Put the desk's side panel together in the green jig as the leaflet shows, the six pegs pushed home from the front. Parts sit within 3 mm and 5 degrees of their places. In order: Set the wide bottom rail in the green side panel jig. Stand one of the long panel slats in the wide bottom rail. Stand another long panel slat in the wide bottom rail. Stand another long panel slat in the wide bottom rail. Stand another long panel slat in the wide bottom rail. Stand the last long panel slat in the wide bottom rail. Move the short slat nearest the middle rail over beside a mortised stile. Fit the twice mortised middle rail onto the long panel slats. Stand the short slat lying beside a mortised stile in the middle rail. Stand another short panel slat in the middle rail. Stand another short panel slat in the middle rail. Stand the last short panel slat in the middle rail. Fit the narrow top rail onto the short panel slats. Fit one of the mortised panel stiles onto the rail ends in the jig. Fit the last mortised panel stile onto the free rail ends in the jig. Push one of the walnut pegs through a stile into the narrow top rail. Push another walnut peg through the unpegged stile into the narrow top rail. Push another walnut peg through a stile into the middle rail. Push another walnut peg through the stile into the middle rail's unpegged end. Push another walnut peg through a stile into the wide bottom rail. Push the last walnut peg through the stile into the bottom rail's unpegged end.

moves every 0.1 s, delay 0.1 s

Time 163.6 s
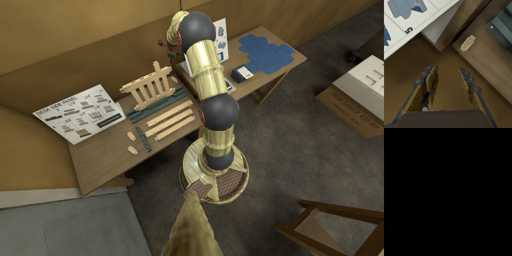C567 R462673467484586549473544415043e503559348

R493564511487525517500
R493562511487523518500
R494556509488520516500
R495547507491515512500
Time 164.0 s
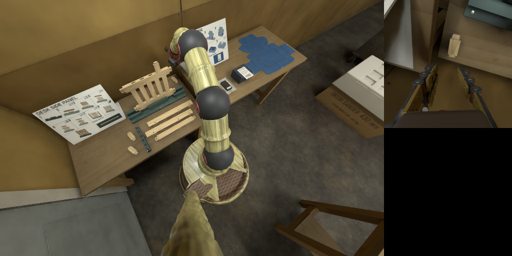C567 R459703473479591536432513427043e501578363

R496535504494510508500
R498524501498506504500
R499514499500502502500
hold
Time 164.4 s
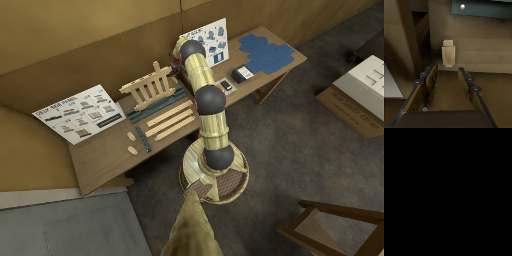C567 R458718475475592531423500437043e501592371

R500500499
hold
hold
hold
hold
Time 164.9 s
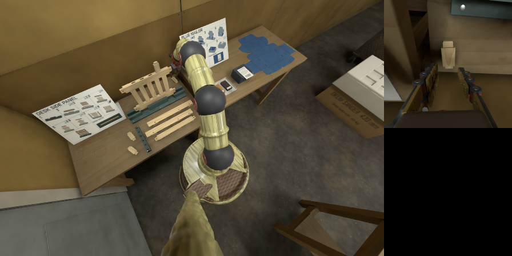C567 R458719475474591531423500436043e501593371

hold
R500497498
R499497497
hold
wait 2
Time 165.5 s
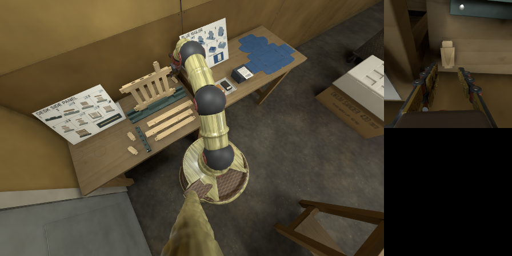C567 R458718475474591531423500436043e500593371

R501507497
R501516496
R502525495
R501525497
